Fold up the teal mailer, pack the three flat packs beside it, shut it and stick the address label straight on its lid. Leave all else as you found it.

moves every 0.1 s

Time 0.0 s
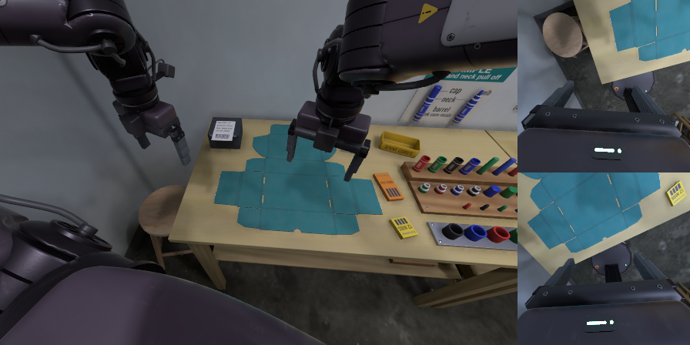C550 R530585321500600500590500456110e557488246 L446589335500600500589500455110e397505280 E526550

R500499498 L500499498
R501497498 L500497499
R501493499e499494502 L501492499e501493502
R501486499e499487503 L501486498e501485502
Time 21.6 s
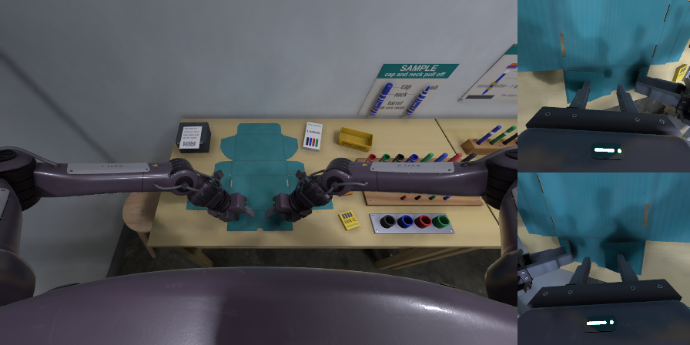C558 R512675311454589500589546500050e603573287 L489675311547588500588453499050e396574289 E500558

R498508499 L502508499
R500501499 L500502499
R507491499500500498500 L494491499499500503500e498491503
R514479500500500495500 L486479500499500506500e494482503
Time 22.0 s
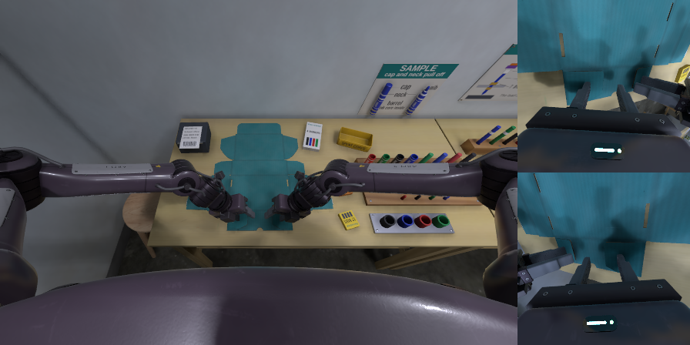C558 R513675311455589500589545500050e603573288 L488675312545589500589455499050e397573290 E500558

R521472503500500493500 L479472503500500507500
R524473506500500492500 L475474505500500508500
R526483513500500491500e503482503 L473483512500500508500
R528492522500500491500e497485507 L473492522500500508500
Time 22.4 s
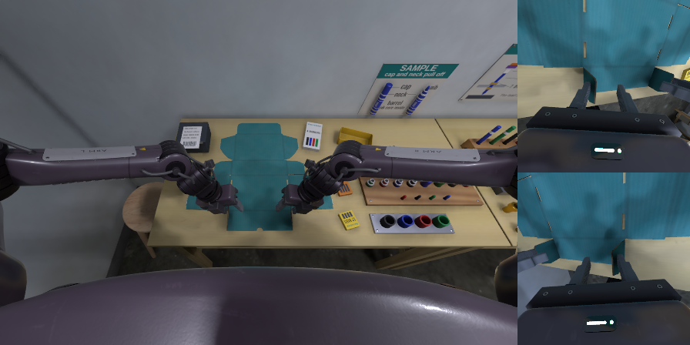C558 R523665315466594500594534500050e607564287 L478665315534594500594466500050e393565289 E500558

R526500533500500491500e488491513 L475499534500500509500
R522504541500500490500e479495519 L478503541500500511500
R519505545500500489500e473496522 L480505545500500512500
R518505545500500489500e469496523 L481505545500500511500
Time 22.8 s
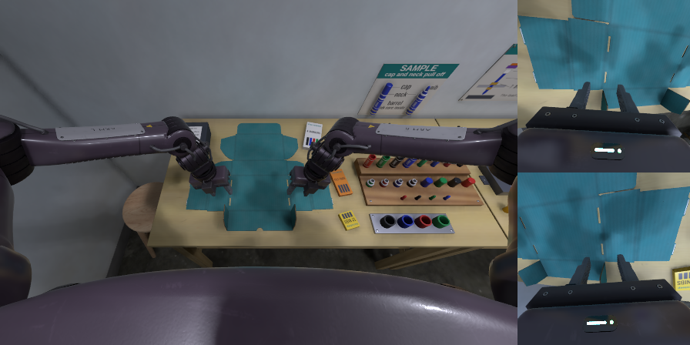C558 R533666332480598500598520500050e600561294 L468666332519598500598481500050e400562295 E500558

R518505545500500489500 L482505544500500510500
R517505544500500490500 L482505544501500510500
R513508543501500494500 L486507544501500506500e538502519
R509513541 L491512541
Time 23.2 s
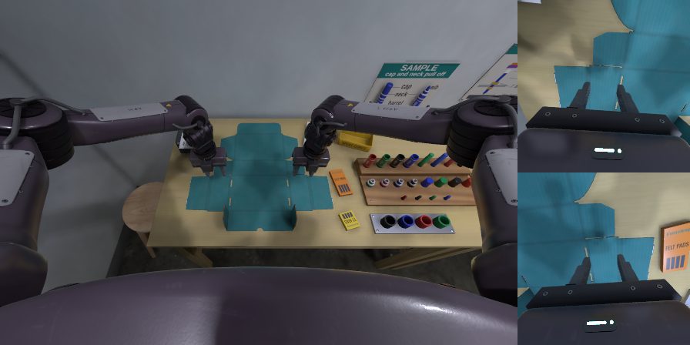C558 R540668349493600499600507500050e586561302 L461668350507600500600493500050e414562303 E500558

R504519533 L496518533
R500524523 L500524522
R499523512 L501523512
R499519504 L501519504
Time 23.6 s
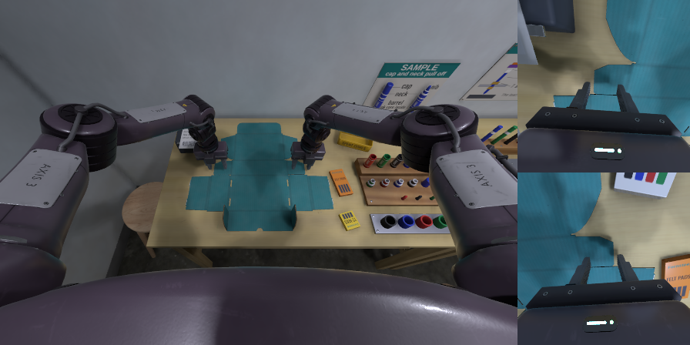C558 R541679363493600499600507500050e572569304 L460679363506600500600493499050e427569305 E500558

R500510499 L500510500
R500503498 L500503498
hold
R500501498500500500500
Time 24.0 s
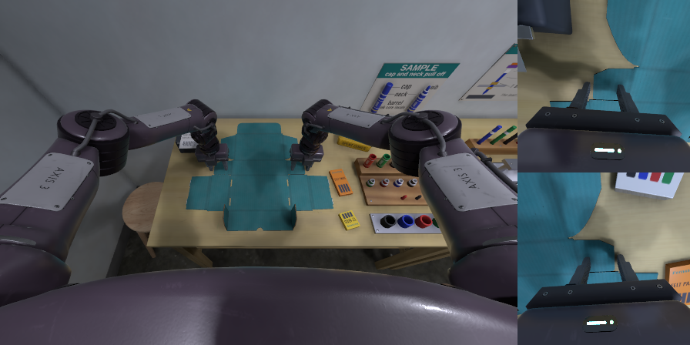C558 R541681364494600500600506500050e569571305 L460681364506600500600494499050e430571306 E500558

hold
R497501500 L503500499
R494500501 L505499500500499500500
R492500501500499501500 L506499500
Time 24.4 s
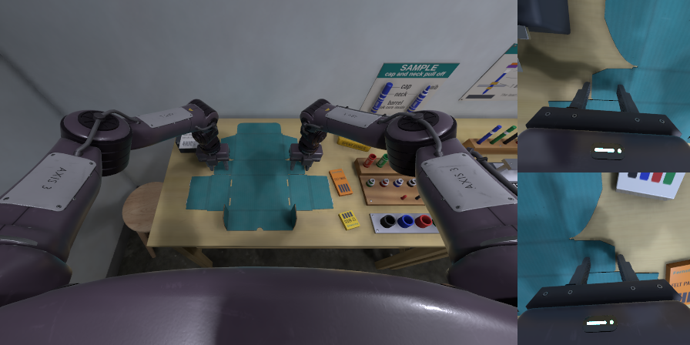C558 R540681364495600500600505500050e567571305 L461681364506600500600494500050e431571306 E500558

R494500500 L505499499
R495498499 L503497498
R495496498 L503495498
R495491498 L504491498
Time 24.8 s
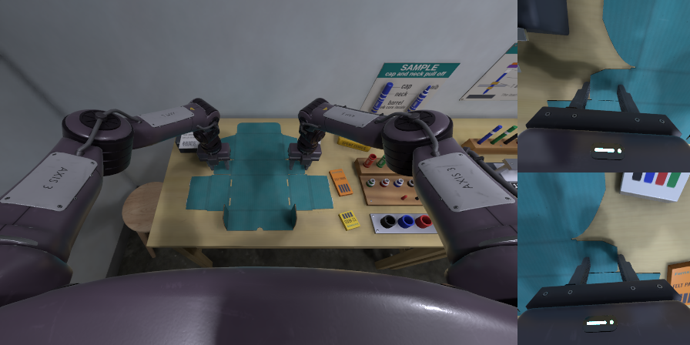C558 R539681364495600500600505500051e567571305 L461681364505600500600495501051e431571306 E500558

R495487498 L505487497
R493484497 L507483497
R491482497e499489503 L509482497
R487480497 L513481498
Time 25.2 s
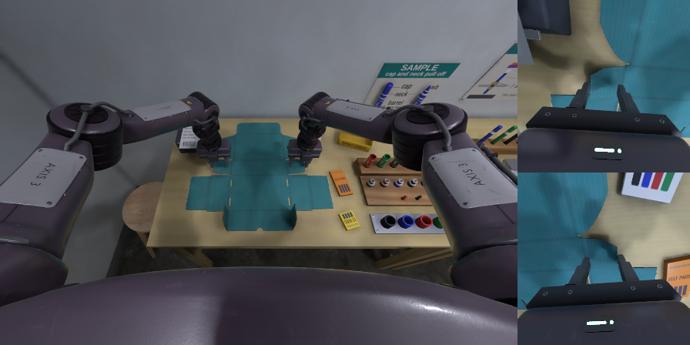C558 R538675364495600500600505500051e569567305 L462675364505600500600495501051e428567306 E500558

R487482498 L513483498
R498493498500500503500 L502493498500500497500
R511504498500500504500 L490504498500500496500
R514513498500500505500 L487513499500500495500
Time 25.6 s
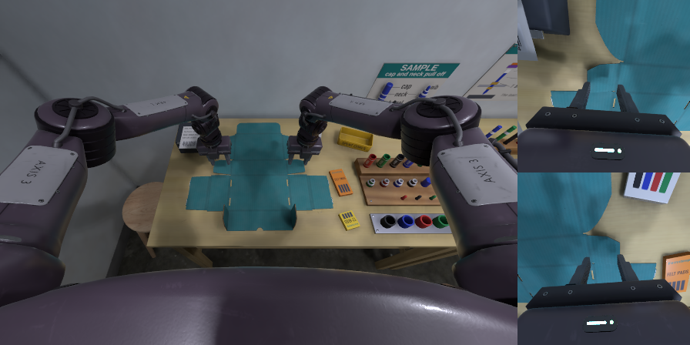C558 R538672364493600500600507500050e572565305 L463672364508600500600492501050e426566306 E500558

R509517498500500505500 L491516499500500495500
R503516498500500505500 L496516498500500495500
R499511498501500505500 L500512498501500495500
R494503498501500507500 L506504498501500493500e501504499
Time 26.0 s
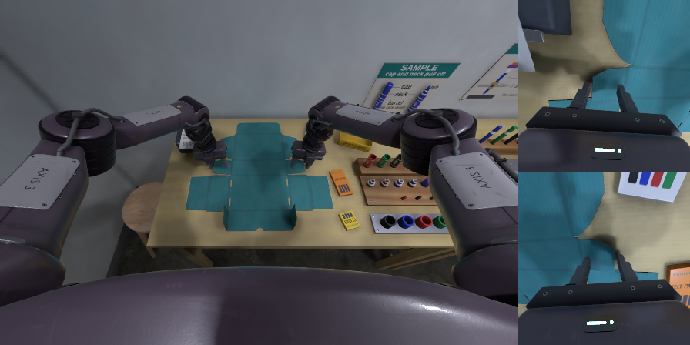C558 R540679364485599500599515501050e574570304 L461679364515599500599485500050e424571304 E500558

R490495498500500510500 L510494498500500490500
R489486498500500512500 L511486498500500489500
R487480498500500512500 L513480498500501488500
R482477498500499511500 L518478498500501489500
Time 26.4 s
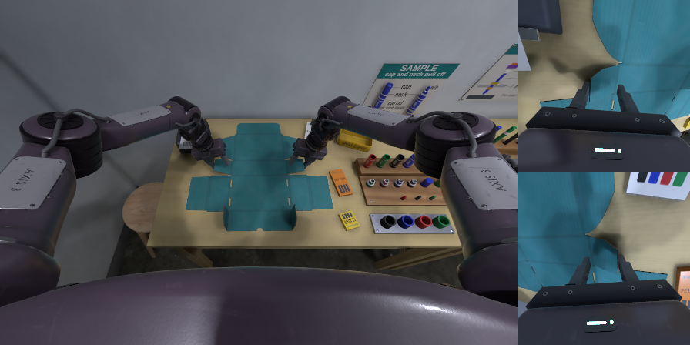C558 R536675364470595500595530500050e580569302 L464674364530595500595470500050e418569303 E500558

R481479498500500508500 L518479498500500491500
R479483498500500506500 L520483498500500493500
R477488498500500505500 L522488498500500495500
R474493498500500505500 L526493498500500496500
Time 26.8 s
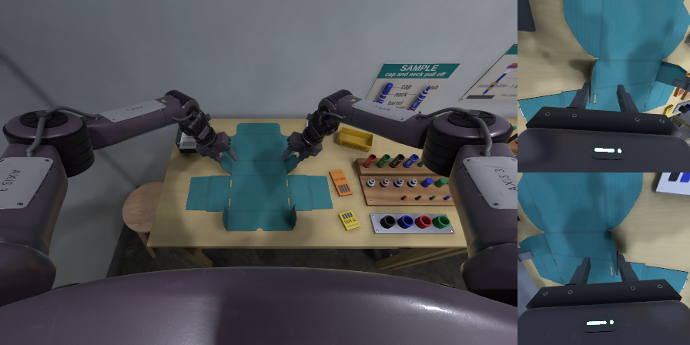C558 R527667364461592500592539501050e582568302 L473667364540592500592460500050e416568302 E500558

R473499497500500505500e486502505 L529499499500500496500
R474505497500500504500e482507505 L527506499500500496500
R477510498500500503500e479511504 L523510499500500497500
R481515498500500503500 L518514498501500497500
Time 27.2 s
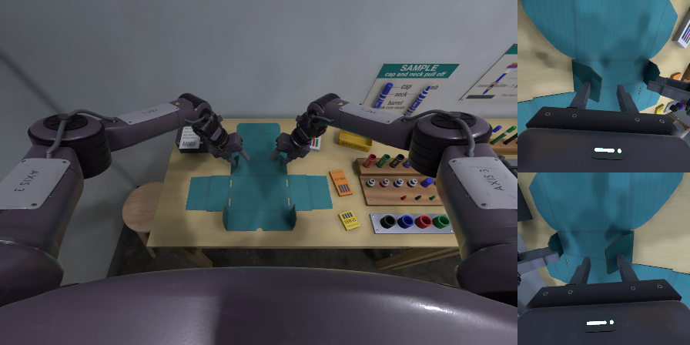C558 R516669364455589500589545500050e576570303 L485669364545589500589455500050e423571304 E500558

R486517499500500502500 L514517498
R491517499500500501500 L509517499500500499500
R495513498 L505513499
R498507498 L502507498
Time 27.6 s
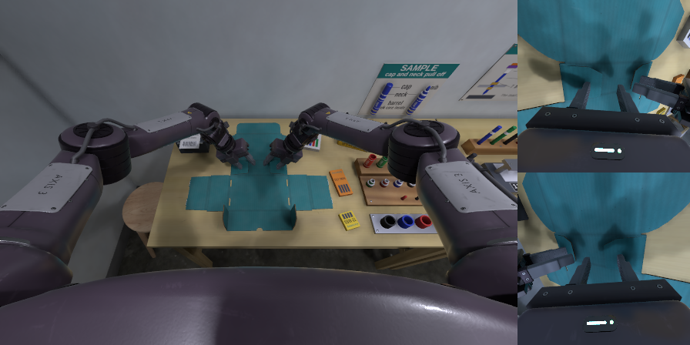C558 R512676364453588500588547500050e570575303 L489676364546589500589454500049e429576304 E500558

R500502498 L500501498
R506491498500500497500 L494491498500500503500
R513480497500500494500 L487479497500500506500e487482503
R519472494500500493500 L481472493500500507500e481477503
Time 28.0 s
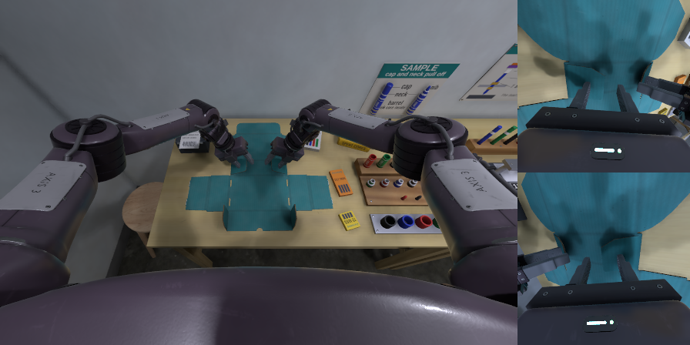C558 R514672364458591500591542500050e573572303 L486672364542591500591458500050e426572304 E500558

R522473487500500492500 L478474486500500508500e479479500
R525480478500500491500 L476480478500500509500
R528488471500500490500 L473488471500500510500
R533495469500500490500 L467495469499500510500
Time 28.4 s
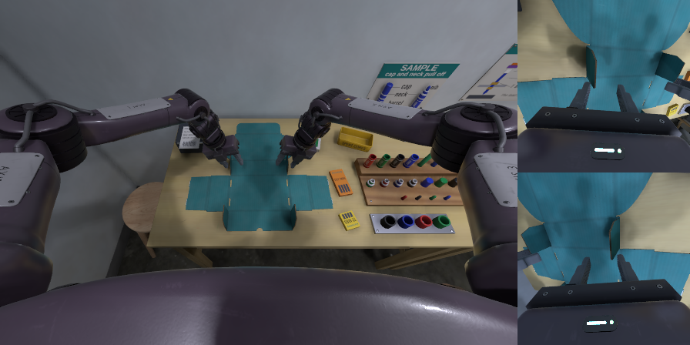C558 R523664357468595500595532500050e586564301 L477664357531595501595469500050e413564302 E500558

R538499471500500489500e523489490 L462499470499500511500
R543503474500500488500e519490491 L458503473500500511500
R546505478500500489500e518493490 L455506477500500511500
R547507480499500490500e517496489 L453507479499500510500
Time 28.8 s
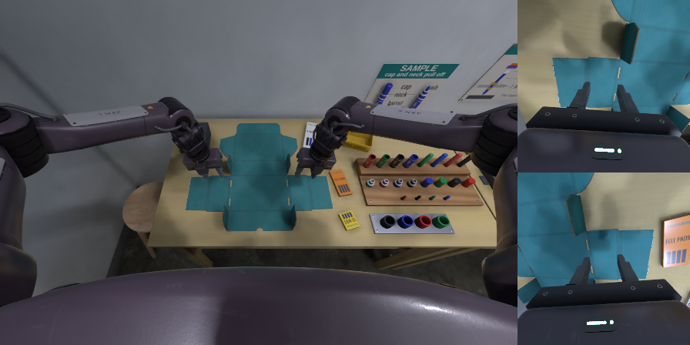C558 R543665345487599501599513500050e597560296 L457665344513599501599487500050e402561297 E500558

R544508482499500492500e516497489 L456508481500500508500
R536511485e513500491 L464511484
R527515489e510504491 L473515488
R517521494 L483521494
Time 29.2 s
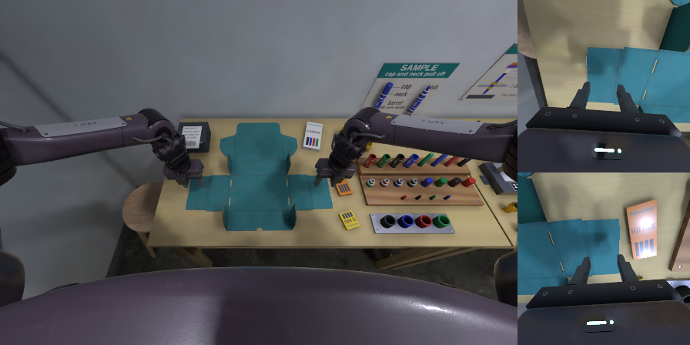C558 R560670338494600500600506500050e604560291 L442670338507600501600493500050e394561291 E500558

R509527498 L490527498
R504526499 L496526500
R501521500 L499521500500500501500
R500511499 L501511499
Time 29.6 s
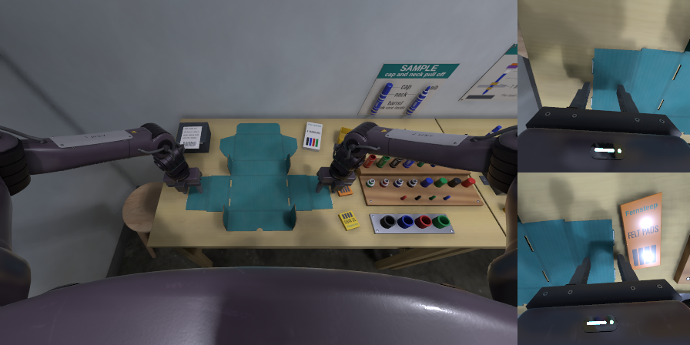C558 R562681338494600499600506500050e602566291 L439681338506600500600494500050e397567291 E500558

L500503498500500500500
hold
R500501498500500500500
hold
R499501498 L501501498
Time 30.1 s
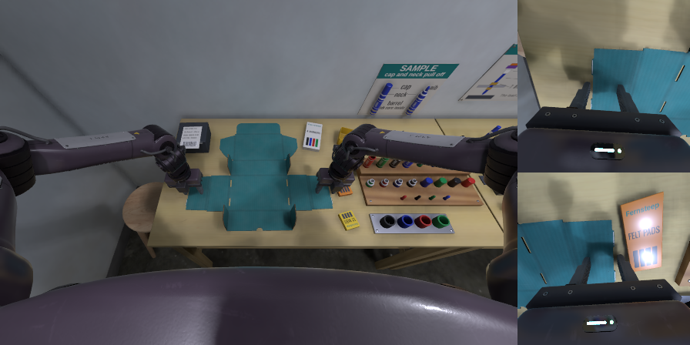C558 R562682338494600500600506500050e602566291 L439682338505600500600495500049e397567292 E500558

R496501498500499500500 L502500497
R493500498 L504500496
R492500498 L505500496500499499500
R493500499 L505499497
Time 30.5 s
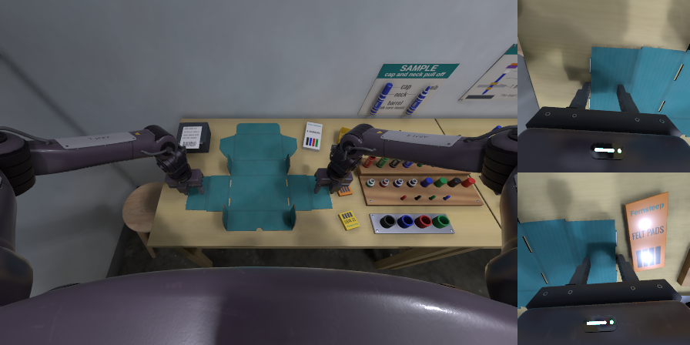C558 R561682338495600500600505501050e601566292 L440682338505600501600495501050e397567292 E500558

R495498499 L504498498e504498504
R496495499 L504495499
R496490499 L504490499
R495486499 L505486499
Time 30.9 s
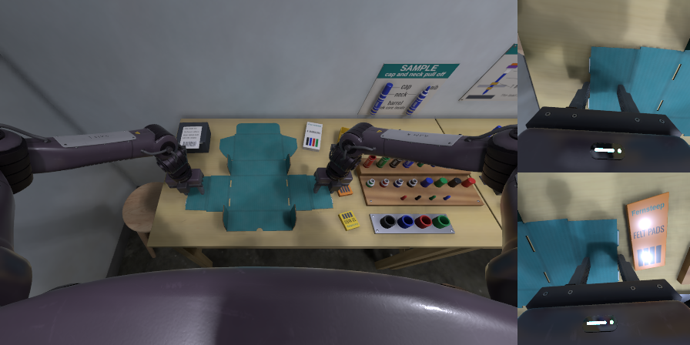C558 R560680338495600500600505501051e601566291 L440680337505600500600495501051e397566292 E500558

R492481499 L508481499
R491480499e500489503 L509480499
R497490499500500503500 L503490500500500497500
R504503499500500505500 L496503500500500496500
